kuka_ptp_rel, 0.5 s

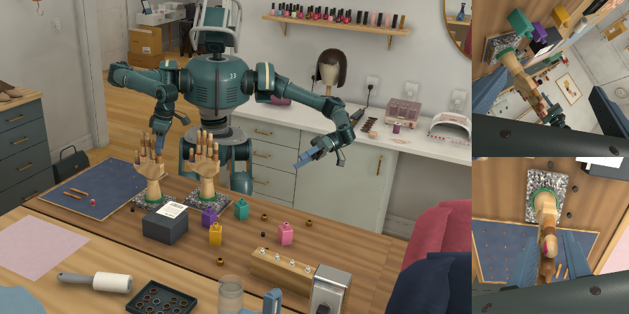R joints 112 31 -106 79 -77 97 -38, 529 -205 252, -2 -16 -99, 99 -13 0, 29. L joints 53 66 -50 80 138 -62 -123, 546 304 212, 37 -85 -38, 72 0 70, 100. Torso joints 438. Base. Camera 2016 -13 960, -89 5 -45, 4 100 3

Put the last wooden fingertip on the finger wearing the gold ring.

R: PTP_REL {A1 4.63, A2 -0.40, A3 3.04, A4 -5.37, A5 2.54, A6 6.81, A7 -6.50}
L: PTP_REL {A1 0.02, A2 0.01, A3 -0.01, A4 0.08, A5 -0.04, A6 0.05, A7 0.06}
